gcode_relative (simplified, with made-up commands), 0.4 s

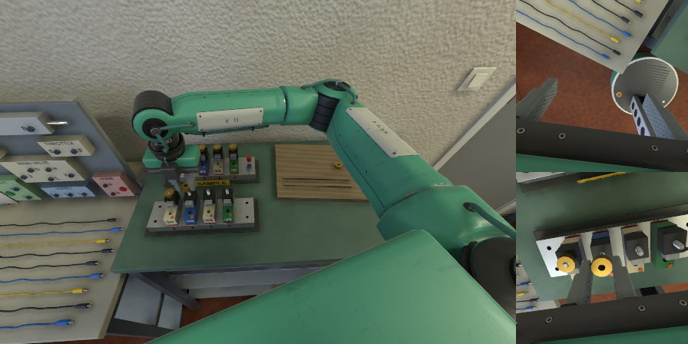R 490 44 140, 0 0 -100, -29 -96 0, 25. L 383 449 289, 0 0 -100, 0 -100 0, 110. Base. Head -20 49. Camera 128 -24 556, 62 -23 -75, -34 -94 0

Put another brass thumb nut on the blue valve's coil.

T1 G91 G1 X-0.5 Y-0.7 Z-3.0 A0.0 B0.0 C0.0 S0.2
